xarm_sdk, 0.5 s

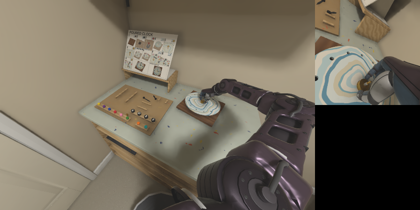R 391 -602 61, 0 1 -100, 97 -22 0, 17, tips 13 19 104, 13 59 105, 6 38 58, -9 35 52, -18 34 47. Base. Head -34 44. Camera 118 -50 530, 60 -40 -69, -56 -83 0
arm.set_servo_cartesian([391.4, -602.1, 60.5, -179.8, -0.3, 77.1])
arm.set_gripper_position(176)
arm.move_thumb(13.2, 19.3, 104.1)
arm.move_index(12.9, 58.9, 105.4)
arm.move_middle(5.6, 38.2, 57.8)
arm.move_ring(-8.6, 35.0, 52.2)
arm.move_little(-17.8, 34.4, 46.8)
base.move(0.0, 0.0, 0.0)
head.move(-33.9, 43.6)

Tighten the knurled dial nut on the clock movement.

arm.set_servo_cartesian([391.5, -602.3, 60.4, -179.8, -0.3, 77.0])
arm.set_gripper_position(0)
arm.move_thumb(4.7, 34.6, 104.4)
arm.move_index(22.6, 44.1, 103.7)
arm.move_middle(5.6, 38.2, 57.0)
arm.move_ring(-8.7, 35.0, 52.1)
arm.move_little(-17.4, 34.4, 47.0)
base.move(-0.1, -0.1, 0.0)
